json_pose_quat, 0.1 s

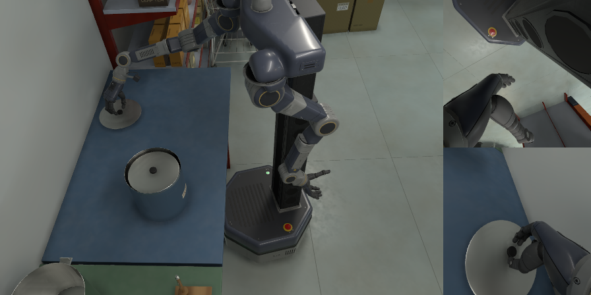R 626 -299 857, 3 2 -100, 80 60 3, 34, tips 15 21 124, 23 70 126, 6 71 126, -10 40 66, -22 39 60. L -209 193 646, -98 -1 -19, -19 0 98, 96, tips 15 21 118, 21 -115 119, 4 -115 120, -13 -116 117, -28 -113 96. Base. Camera 342 1041 2051, -8 -63 -77, -97 21 -7
{"right": {"position": [0.626, -0.299, 0.857], "rotation": [0.008, 0.444, 0.896, 0.014], "gripper": 0.034, "thumb": [0.015, 0.021, 0.124], "index": [0.023, 0.070, 0.126], "middle": [0.006, 0.071, 0.126], "ring": [-0.010, 0.040, 0.066], "little": [-0.022, 0.039, 0.060]}, "left": {"position": [-0.209, 0.193, 0.646], "rotation": [0.451, 0.547, -0.544, -0.449], "gripper": 0.096, "thumb": [0.015, 0.021, 0.118], "index": [0.021, -0.115, 0.119], "middle": [0.004, -0.115, 0.120], "ring": [-0.013, -0.116, 0.117], "little": [-0.028, -0.113, 0.096]}, "base": [0.000, 0.000, 0.000]}

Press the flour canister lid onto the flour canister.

{"right": {"position": [0.626, -0.300, 0.847], "rotation": [0.009, 0.445, 0.896, 0.014], "gripper": 0.025, "thumb": [0.015, 0.025, 0.124], "index": [0.023, 0.063, 0.125], "middle": [0.006, 0.065, 0.125], "little": [-0.021, 0.039, 0.060]}, "left": {"rotation": [0.451, 0.547, -0.544, -0.448], "middle": [0.004, -0.116, 0.121], "ring": [-0.013, -0.115, 0.116]}}
